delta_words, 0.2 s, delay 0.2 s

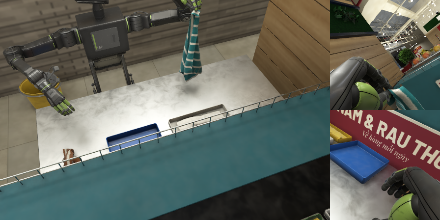R -526 1117 955, 38 92 0, 57 -24 -78, 54, tips 15 12 125, 21 81 125, 4 81 125, -13 81 121, -27 84 109. L 134 765 1283, 53 60 -60, -39 80 45, 0, tips 14 -45 121, 20 -56 126, 4 -50 123, -12 -48 122, -28 -50 109. Base. Camera 2164, -2 77 64, 100 2 0

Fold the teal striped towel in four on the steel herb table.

R right 46 down 2 away 17 tipaway 7 ccw 4 tipright 6 open 2t500499500i500502500m500502500r500502500l500501500 L left 65 up 10 near 54 tipnear 1 cw 13 tipright 1t505481491i500516493m500503498r500500500l500500500 B500500500
